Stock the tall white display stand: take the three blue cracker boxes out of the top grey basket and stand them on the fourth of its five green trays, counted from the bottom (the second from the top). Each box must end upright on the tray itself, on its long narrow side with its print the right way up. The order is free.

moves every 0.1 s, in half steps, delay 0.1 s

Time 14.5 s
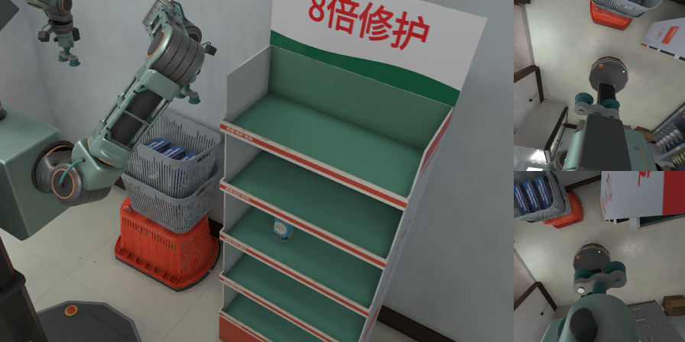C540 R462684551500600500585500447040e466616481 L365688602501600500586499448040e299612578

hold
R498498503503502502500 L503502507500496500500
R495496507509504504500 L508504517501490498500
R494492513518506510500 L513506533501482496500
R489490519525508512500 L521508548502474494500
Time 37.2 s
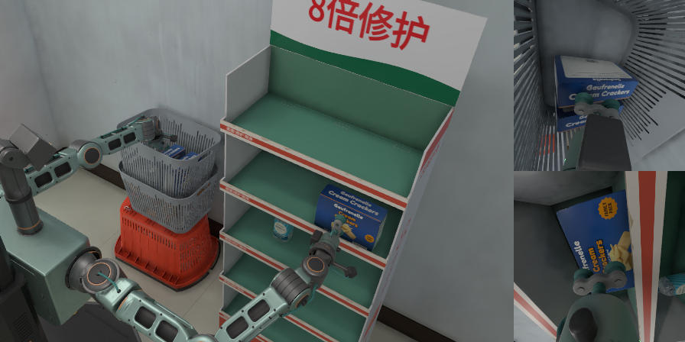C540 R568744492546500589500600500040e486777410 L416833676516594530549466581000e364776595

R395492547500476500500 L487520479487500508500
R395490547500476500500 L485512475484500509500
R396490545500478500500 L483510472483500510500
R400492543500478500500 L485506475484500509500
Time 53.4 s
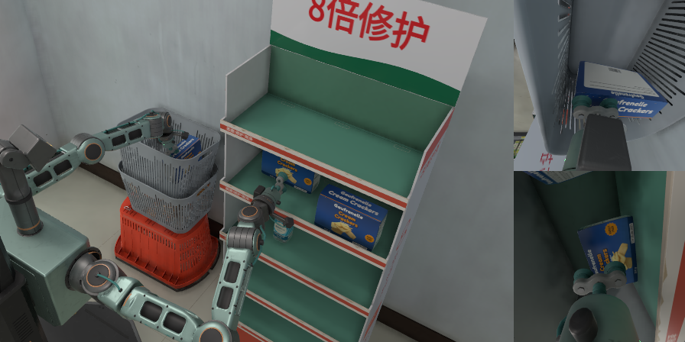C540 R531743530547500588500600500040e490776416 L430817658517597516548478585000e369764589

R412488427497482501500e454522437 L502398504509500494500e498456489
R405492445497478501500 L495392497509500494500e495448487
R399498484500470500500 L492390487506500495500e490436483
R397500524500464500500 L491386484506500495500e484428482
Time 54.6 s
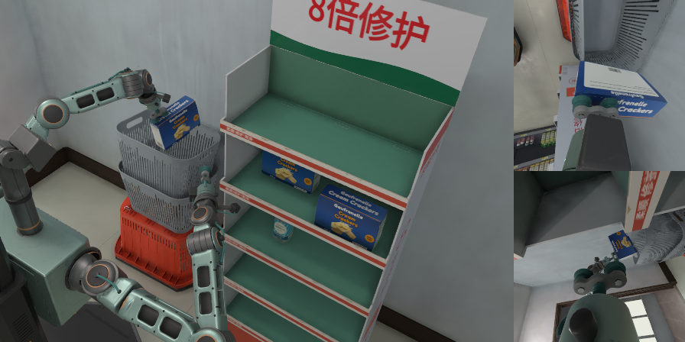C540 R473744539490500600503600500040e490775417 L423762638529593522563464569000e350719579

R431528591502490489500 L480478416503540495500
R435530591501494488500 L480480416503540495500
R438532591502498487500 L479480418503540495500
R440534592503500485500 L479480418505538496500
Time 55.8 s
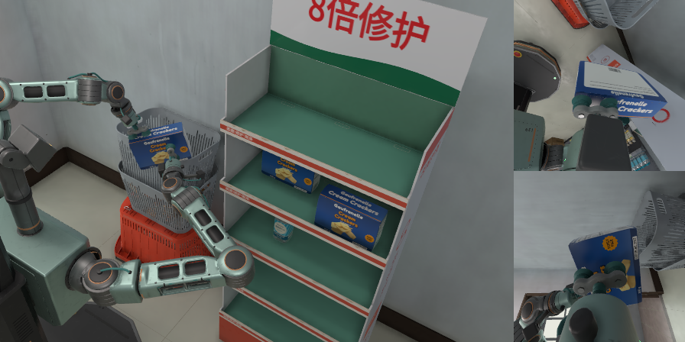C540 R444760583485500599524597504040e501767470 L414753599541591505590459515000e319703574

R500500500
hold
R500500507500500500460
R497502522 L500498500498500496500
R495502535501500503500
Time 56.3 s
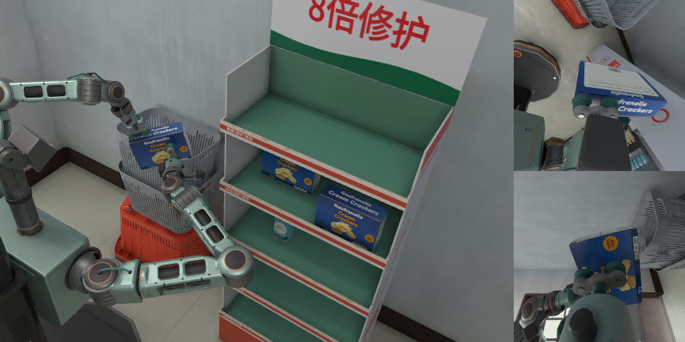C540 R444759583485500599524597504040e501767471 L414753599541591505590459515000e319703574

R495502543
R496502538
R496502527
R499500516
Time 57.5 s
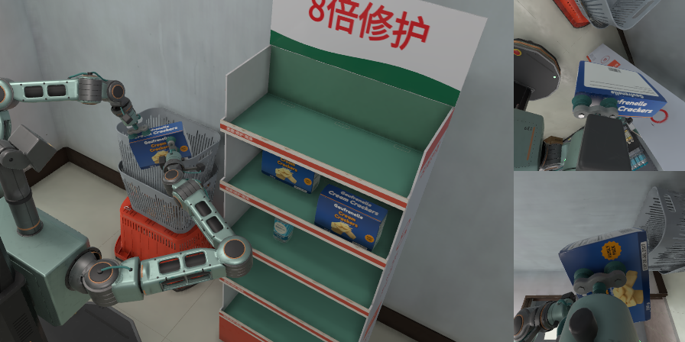C540 R443760593485499599522597504000e500768480 L414753599540591504590459517000e319703574

L497502501500502500500
hold
L496492499
L488476499
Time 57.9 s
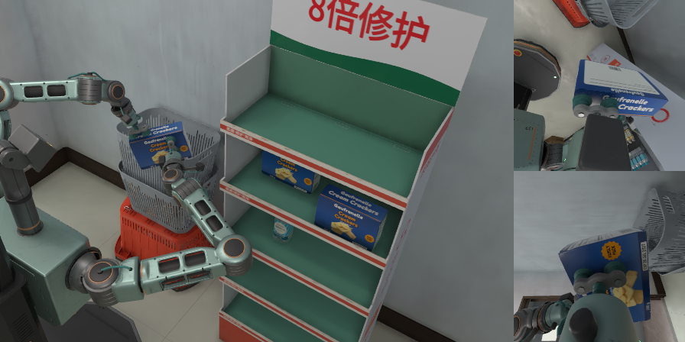C540 R442760593485500599523597504000e500767480 L414753599541591504590459515040e319703574

R501494491501500503500 L472458505
R510486475 L452446513
R520472453500502507500 L434448525
R527460432499502509500 L423462535
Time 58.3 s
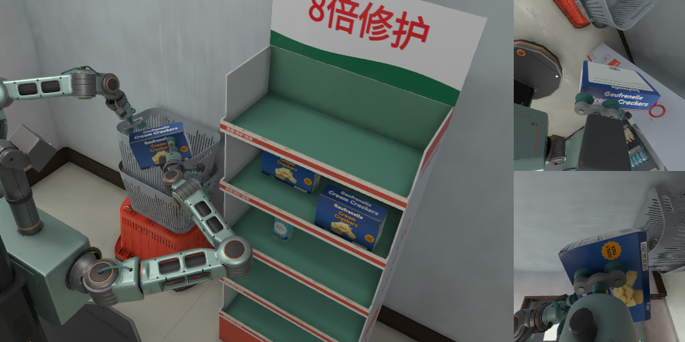C540 R444759591485500599522597504000e500767478 L409746600541591504590459515040e315701571

R531452415498504511500 L428478538
R536450408498504513500 L445486530
R537448407498504513500 L469492517
R539448403499504512500
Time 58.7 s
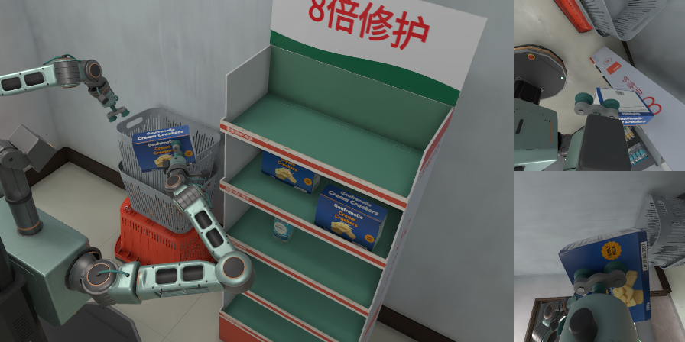C540 R450750575487500599515599502000e501763460 L395740606541591504590459515040e305700570

R538448402499504512500 L496500502
R535450403498504511500
R534452404498504511500
R533452402498504511500
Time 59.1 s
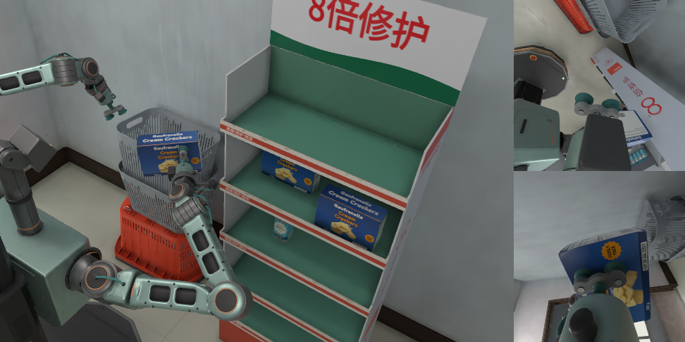C540 R458740554490500600507600501000e498764438 L393739607541591504590459515040e304700569

R532454401499504509500
R527458397500504507500
R536468401499506504500
R556478410499514502500
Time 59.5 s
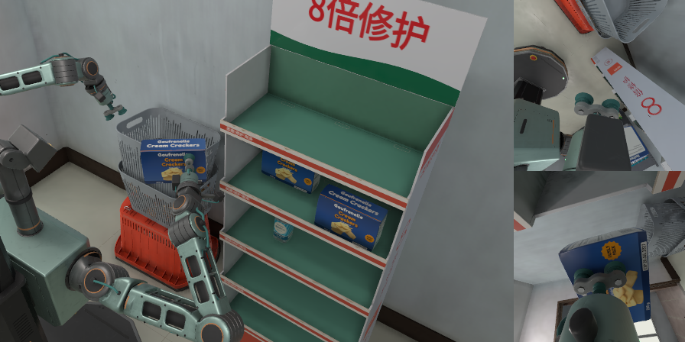C540 R464731533493500600501600500000e492770421 L393739607541591504590459515040e304700569

R578490425499520502500e470540445
R593498438501522503500e469536453
R601502448502524501500e473530462
R605506453500526500500e479524474
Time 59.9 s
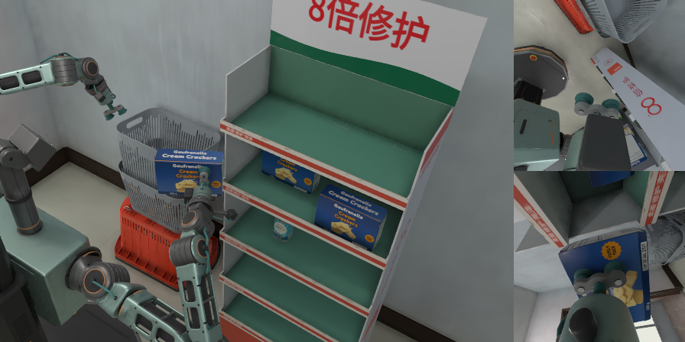C540 R479729516504500600500600500000e485779409 L393739607541591504590459515040e304699570

R606506458500528500500e481518478
R601506462500526500500
R586506469500522500500
R565504479500516500500
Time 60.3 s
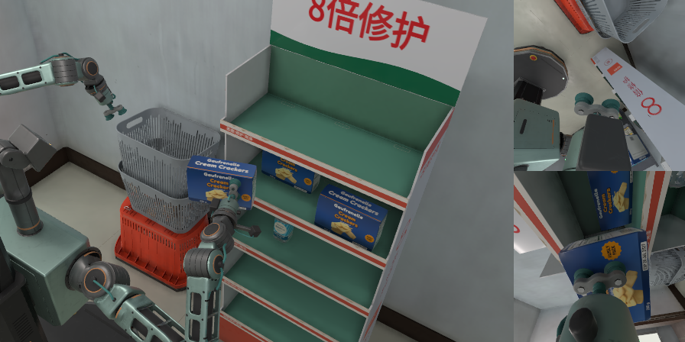C540 R500730507522500598500600500000e481783404 L393739607541591504590459515040e304700570

R538502490502510501500
R517500497
R503500499500502500500
hold
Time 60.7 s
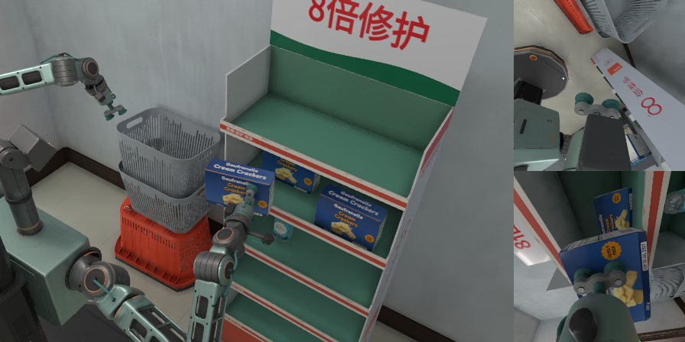C540 R510731504529500596500600500000e481784403 L393740607541591504590459515040e304700570

hold
R514498515502506501500
R534498528502512501500
R558500547500520500500
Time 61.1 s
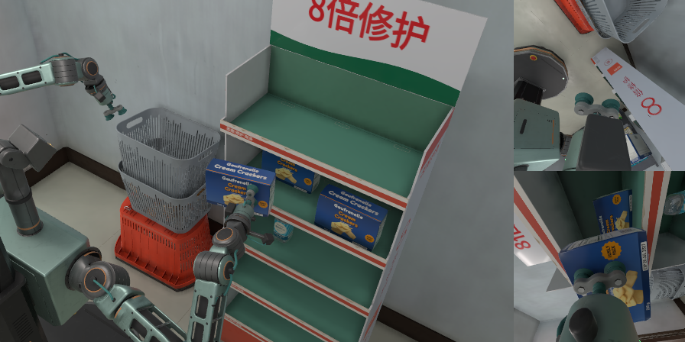C540 R511731504531500595500600500000e481784404 L393739607541591504590459515040e304700570

R577500557500526500500
R586502569500528500500
R585506570500528500500
R561530556502518501500
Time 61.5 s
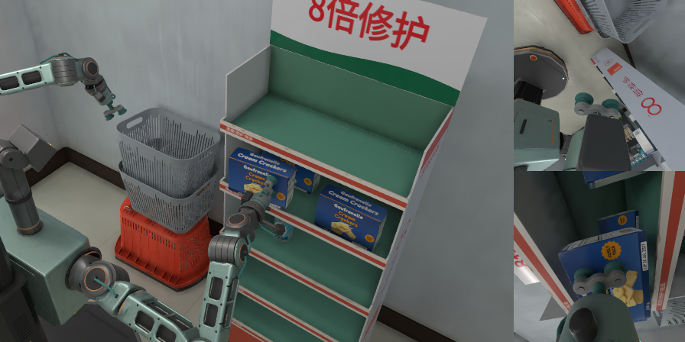C540 R526731516546500589500600499000e487777412 L393740607541591504590459515040e304700570

R536552536503508499500
R516560516
R504554505
R499542502
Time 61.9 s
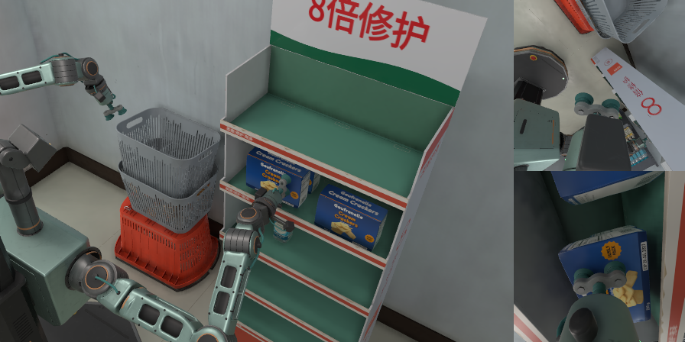C540 R535740524554500584501600500000e489776415 L393740607541591504590459515040e304700570

R500528500
R498514499
hold
hold
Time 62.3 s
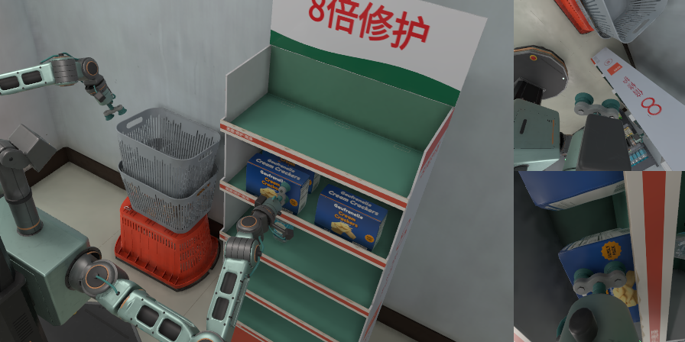C540 R535747524554499584500600501000e488778412 L393740607541591504590459515040e304700570

hold
R499502502497500501530
hold
R499500502498500499500
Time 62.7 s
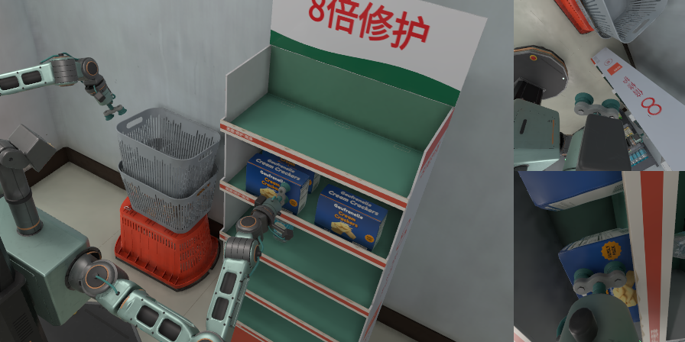C540 R535747524554500584500600500000e488778413 L393740607541591504590459515040e304700570

R498498499
R491492484
R479484466
R468460451
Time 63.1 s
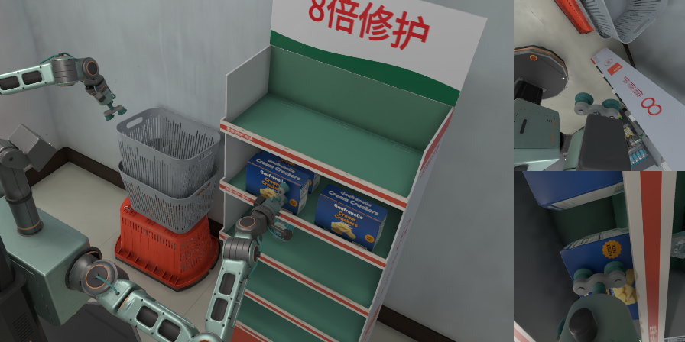C540 R534746522554500584500600500040e487779412 L393740607541591504590459515040e304700570

R463436444
R463420441
R466420447
R474434460
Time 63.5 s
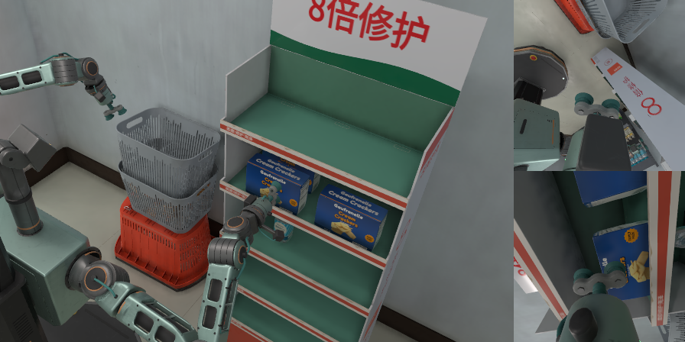C540 R526733511554500584500600500040e486779409 L393740607541591504590459515040e304700570

R482454473
R490476486
hold
hold
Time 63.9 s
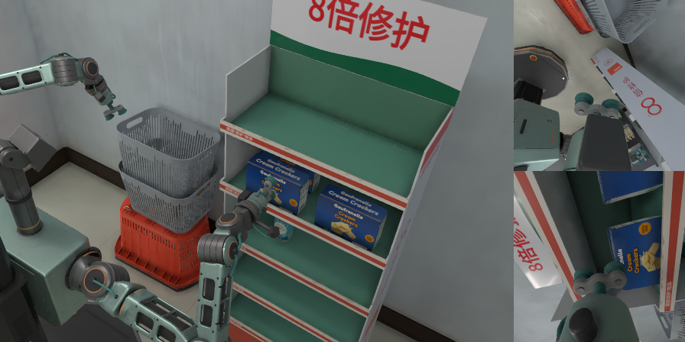C540 R523725506554500584500600500040e487777412 L393740607541591504590459515040e304700570

hold
hold
hold
hold
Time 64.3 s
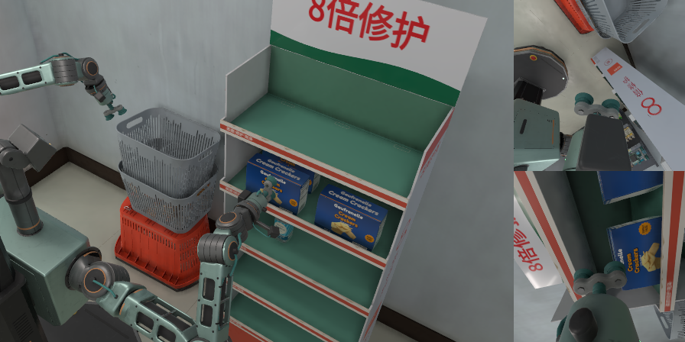C540 R523725506554500584500600500040e487777412 L393740607541591504590459515040e304700570

hold
hold
hold
hold
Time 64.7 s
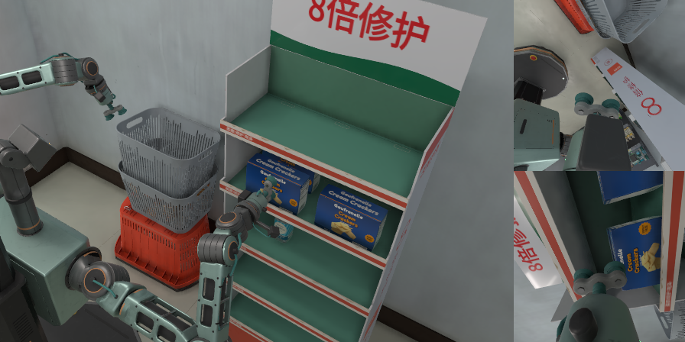C540 R523725506554500584500600500040e487777412 L393740607541591504590459515040e304700570

done
